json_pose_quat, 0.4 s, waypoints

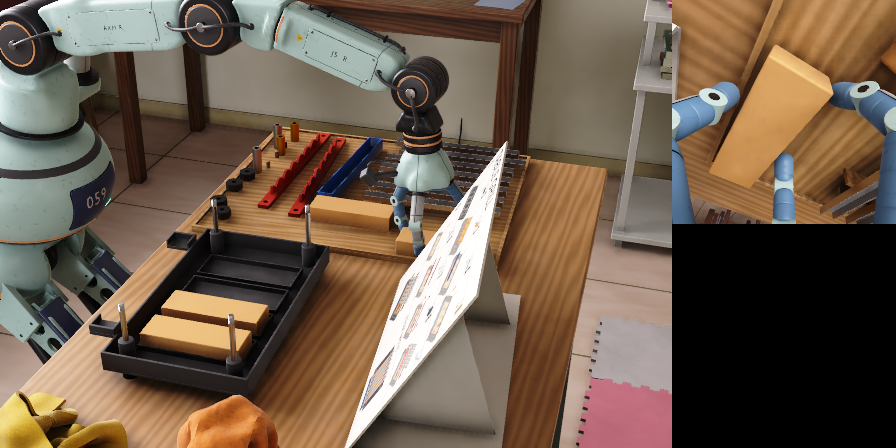R 697 -61 812, 10 -6 -99, -1 100 -6, 76, tips 0 -46 147, 40 23 146, -40 23 146. Base. Camera 1011 -1388 1585, -29 82 -48, 94 33 -1
{"arm": {"position": [0.697, -0.061, 0.812], "rotation": [0.048, -0.007, 0.998, -0.030], "gripper": 0.076, "thumb": [0.000, -0.046, 0.147], "index": [0.040, 0.023, 0.146], "middle": [-0.040, 0.023, 0.146]}, "base": [0.000, 0.000, 0.000]}

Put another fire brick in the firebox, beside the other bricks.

{"arm": {"gripper": 0.055, "thumb": [0.000, -0.036, 0.146], "index": [0.032, 0.019, 0.146], "middle": [-0.033, 0.019, 0.147]}}
